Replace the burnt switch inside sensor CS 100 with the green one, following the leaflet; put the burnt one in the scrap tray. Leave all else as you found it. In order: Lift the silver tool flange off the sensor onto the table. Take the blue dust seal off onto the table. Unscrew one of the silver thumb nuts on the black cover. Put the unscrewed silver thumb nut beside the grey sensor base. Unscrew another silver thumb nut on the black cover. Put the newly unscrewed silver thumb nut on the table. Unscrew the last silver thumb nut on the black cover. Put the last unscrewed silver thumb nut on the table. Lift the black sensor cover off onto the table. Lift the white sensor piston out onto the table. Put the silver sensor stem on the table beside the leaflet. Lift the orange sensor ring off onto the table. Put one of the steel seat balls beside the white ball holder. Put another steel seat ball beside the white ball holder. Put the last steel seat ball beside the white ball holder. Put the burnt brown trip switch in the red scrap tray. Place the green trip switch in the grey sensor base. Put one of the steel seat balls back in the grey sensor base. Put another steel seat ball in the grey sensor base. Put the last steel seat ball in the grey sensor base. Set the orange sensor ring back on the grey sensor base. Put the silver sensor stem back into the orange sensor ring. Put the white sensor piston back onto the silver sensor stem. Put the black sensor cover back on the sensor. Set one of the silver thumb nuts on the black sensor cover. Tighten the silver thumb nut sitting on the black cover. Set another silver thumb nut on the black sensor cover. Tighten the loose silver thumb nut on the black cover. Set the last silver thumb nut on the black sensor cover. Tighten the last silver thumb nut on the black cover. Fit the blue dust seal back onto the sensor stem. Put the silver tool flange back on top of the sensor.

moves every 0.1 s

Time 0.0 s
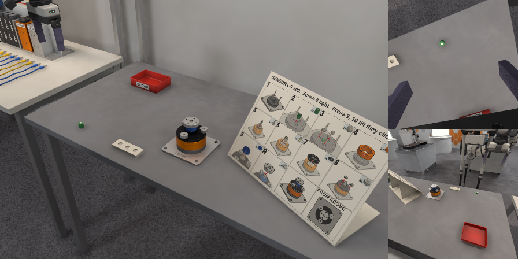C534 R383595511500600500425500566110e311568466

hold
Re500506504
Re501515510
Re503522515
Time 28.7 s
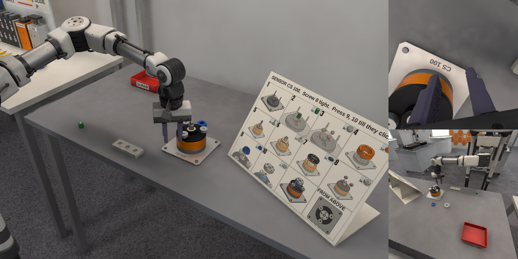C534 R480654462499600500401500488032e406585512

R491499534e479499515
R496500528e485498510
R499501512
R500500501
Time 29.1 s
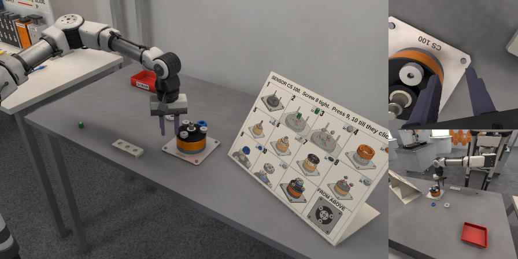C534 R478654472500600500401500487032e400585516

hold
hold
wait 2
R507500501
R512500500
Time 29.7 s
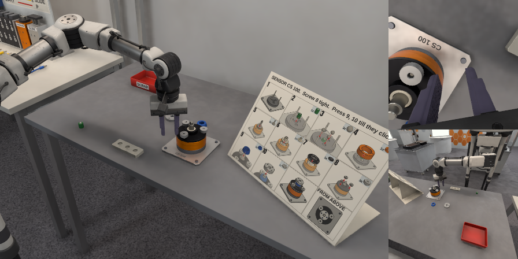C534 R478654472500600500401500488032e400585516

R509501491
R502500482
R502500473
R507501473
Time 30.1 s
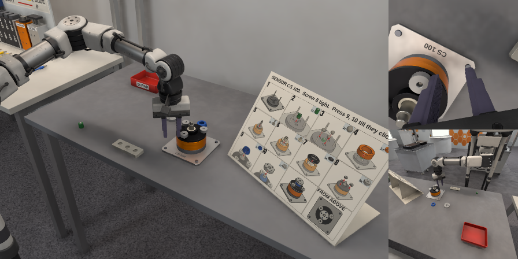C534 R480654467499600500401499487031e404586513

R502501482
R495501495e496496502
R489500517e484496511
R492499534e480499514
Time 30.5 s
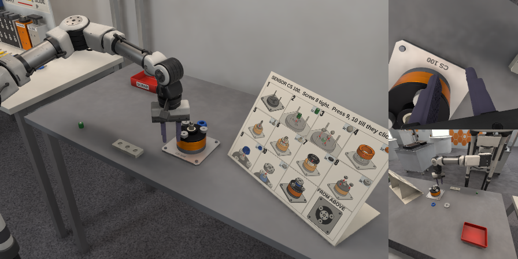C534 R479654464500600500401500488032e404585513

R502500530e488503509
R510501512e501503500
R508500492e509500494
R502500481
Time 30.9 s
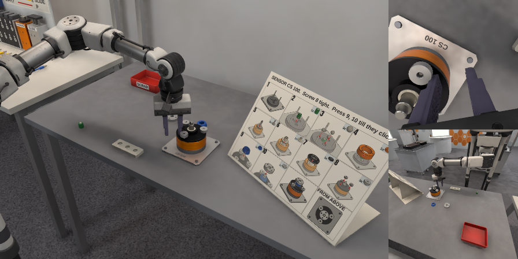C534 R481654472500600500401500487031e402585515

R503500473
R507500473
R503500482
R495500495
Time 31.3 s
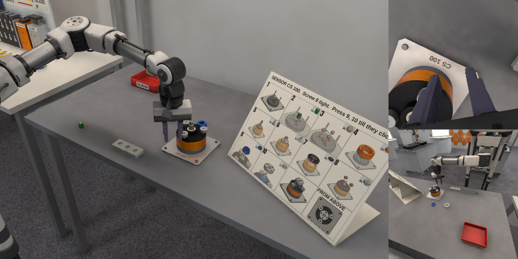C534 R481654463499600500401499487031e406585512

R489500517
R492499533e480498514
R502500529
R510500512
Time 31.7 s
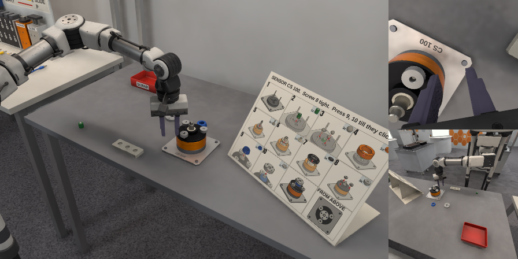C534 R479654472500600500401500487032e400585516

R508501492
R502500481
R503500473
R507501474
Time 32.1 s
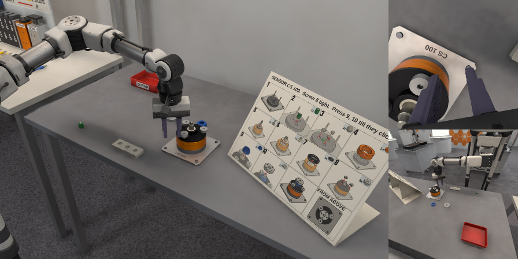C534 R480654466499600500401499487031e404586513

R502501483
R496500493500501499500
R501499496500505499500e501497498
R513497496500509500500e509499492
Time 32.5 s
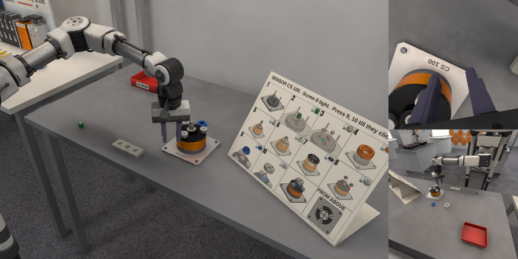C534 R481654462500600500401500490032e406585512

R522498497500514500500e516504488
R523499502500518500500e514506490
R515500510500520500500
R507500516500520500500
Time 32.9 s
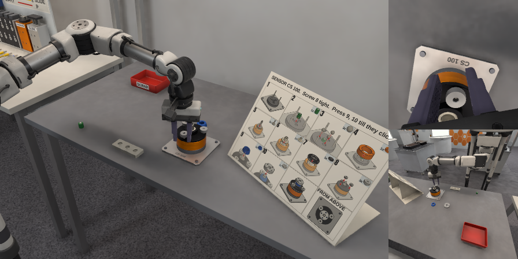C534 R489653463500600500401500513032e411587508

R503500517500516500500
R502500514500512500500
R501500508500507500500
hold
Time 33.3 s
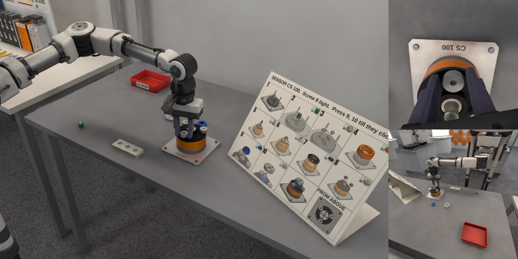C534 R489653468500600500405500531032e409589510

hold
R500500500500500500484
hold
hold
hold
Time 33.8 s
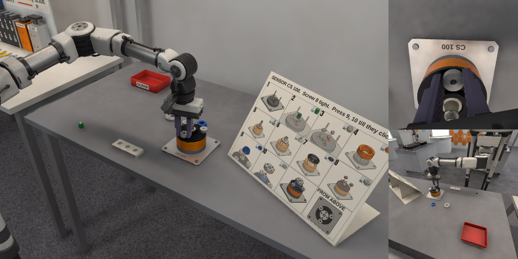C534 R489653468500600500405500531024e409589510

hold
hold
hold
R500500500500500500490
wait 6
R500498500
R500496500
R500496500
R500498500
